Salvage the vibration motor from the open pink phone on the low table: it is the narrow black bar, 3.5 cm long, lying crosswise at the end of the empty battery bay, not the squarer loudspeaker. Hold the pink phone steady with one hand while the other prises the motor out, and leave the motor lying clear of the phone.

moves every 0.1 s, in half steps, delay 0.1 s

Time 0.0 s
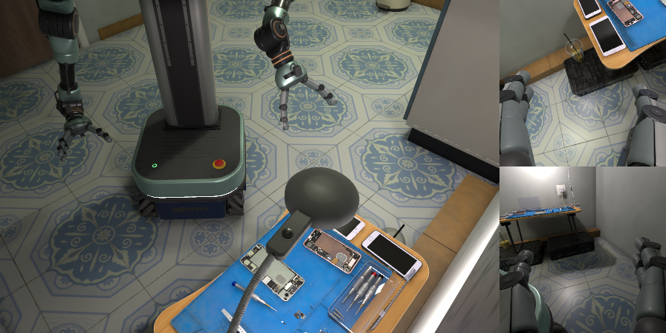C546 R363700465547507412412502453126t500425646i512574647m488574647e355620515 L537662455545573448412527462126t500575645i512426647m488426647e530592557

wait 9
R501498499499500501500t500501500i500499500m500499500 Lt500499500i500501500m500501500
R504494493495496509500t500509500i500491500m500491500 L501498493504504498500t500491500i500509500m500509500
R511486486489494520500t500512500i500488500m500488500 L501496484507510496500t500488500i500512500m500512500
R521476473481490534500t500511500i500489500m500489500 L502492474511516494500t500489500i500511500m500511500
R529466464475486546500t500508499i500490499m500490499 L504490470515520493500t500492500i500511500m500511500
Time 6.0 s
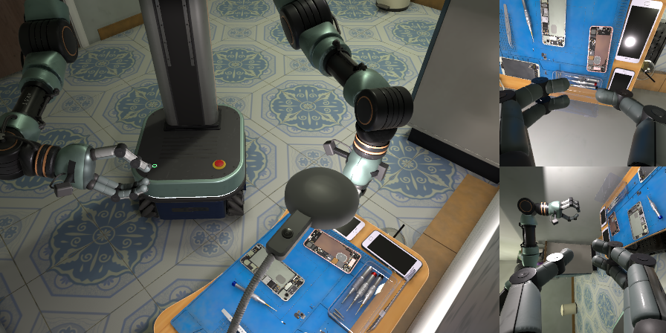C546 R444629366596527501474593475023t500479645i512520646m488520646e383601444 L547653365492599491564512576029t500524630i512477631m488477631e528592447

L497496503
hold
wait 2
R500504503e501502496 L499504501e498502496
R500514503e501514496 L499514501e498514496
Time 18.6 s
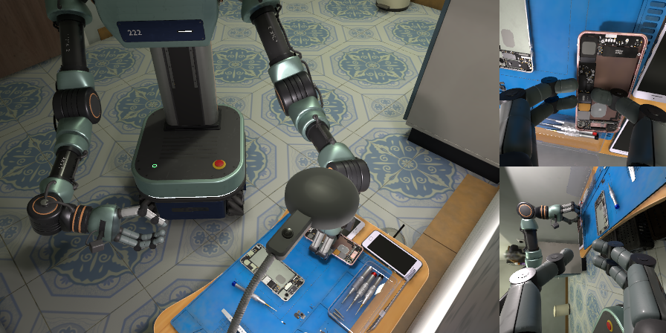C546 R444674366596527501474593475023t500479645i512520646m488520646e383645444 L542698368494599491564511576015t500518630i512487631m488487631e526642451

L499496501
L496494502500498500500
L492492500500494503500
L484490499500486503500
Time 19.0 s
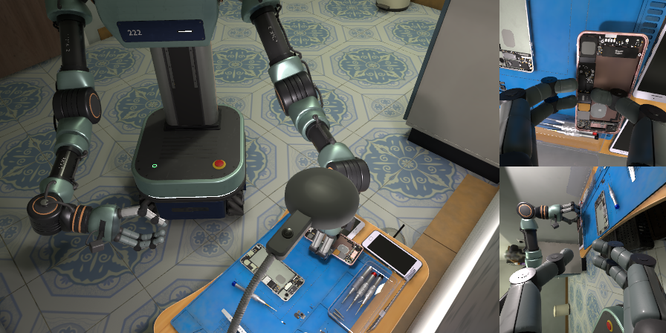C546 R444674366596527501474593475023t500479645i512520646m488520646e383645444 L541698368494599491563511577015t500518630i512486631m488486631e526642451

L474484498500476503500
L469482498499470504500
L466480498500468506500
L466480498500468506500
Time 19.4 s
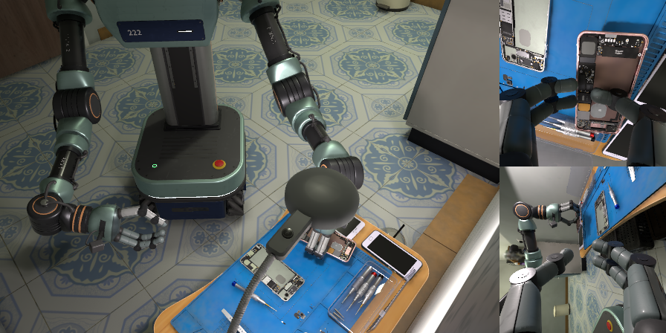C546 R444674366596527501474593475023t500479645i512520646m488520646e383645444 L537695367493599489550513585015t500518630i512486631m488486631e524643451

L463478495499466507500
L465480496500466508500
L465480496502466507500
L465482496502466507500
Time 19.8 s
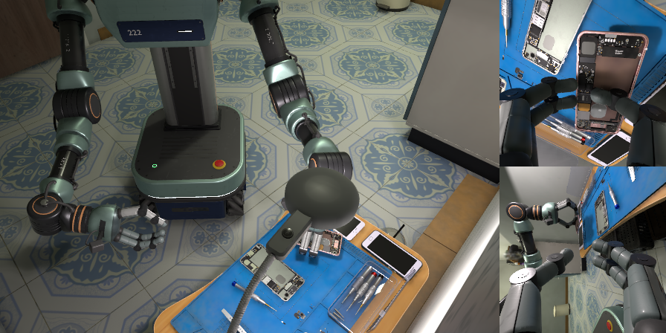C546 R444674366596527501474593475023t500479645i512520646m488520646e383645444 L530692366491599488528514595015t500518630i512486631m488486631e521645451

L465482496502466507500
L466484498502468507500
L465484496502468507500
L466484498502468507500
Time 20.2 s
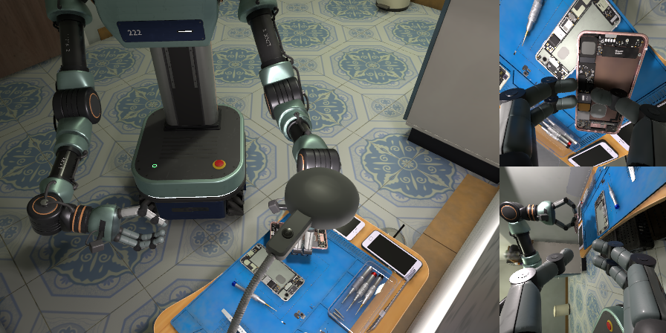C546 R444674366596527501474593475023t500479645i512520646m488520646e383645444 L522689365489598486502514599015t500518630i512486631m488486631e518646451

L465484496500466508500
L465484496502466507500
L465486496502466507500
L462486497502466507500
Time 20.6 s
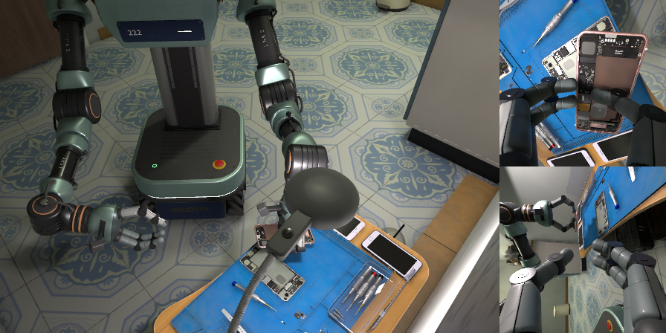C546 R444674366596527501474593475023t500479645i512520646m488520646e383645444 L514685364488598484474512596015t500518630i512486631m488486631e513647450

L463488498502468510500
L466486498502468510500
L467488496503468508500
L465488496503468508500
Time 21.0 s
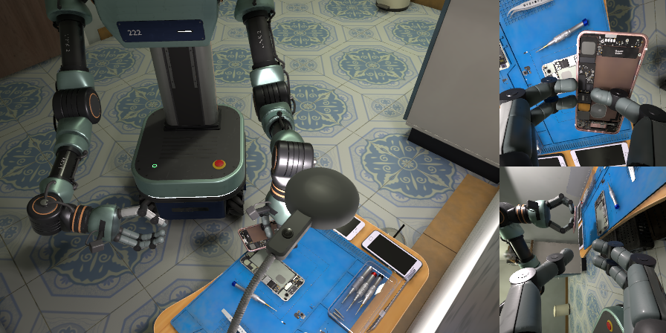C546 R444674366596527501474593475023t500479645i512520646m488520646e383645444 L507683363485597482454509588015t500518630i512486631m488486631e510648450

L465488496503466508500
L466490498503466508500t500489493i500507497m500507498
L463490498503466508500
L465490496503468508500
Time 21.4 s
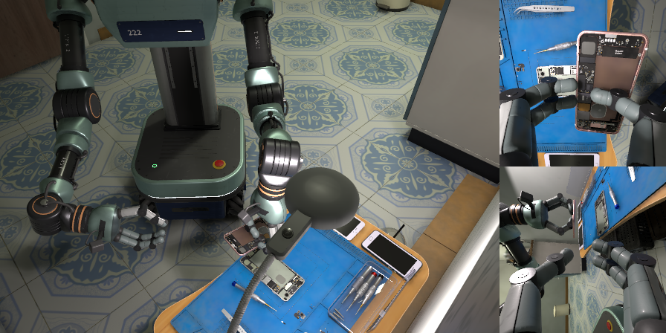C546 R444674366596527501474593475023t500479645i512520646m488520646e383645444 L500682362484597481433504574015t500518630i512486631m488486631e505648449

L465492496502468510500
L466492495502468510500
L466494498504468510500
L467492496504468510500
